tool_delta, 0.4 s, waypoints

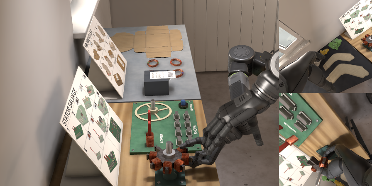R 99 858 1239, -99 0 -12, 0 100 0, 30, tips 15 25 124, 23 70 125, 6 69 124, -10 40 60, -21 40 54. L 183 579 864, 0 100 0, 100 0 1, 96, tips 15 12 123, 21 -106 124, 4 -106 125, -13 -107 122, -28 -104 102. Base. Camera 939, -2 45 89, 100 5 0

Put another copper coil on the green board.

R521501515500451500485t501519495i499492498m500492497r500501498l500500498 L501500500 B500500500
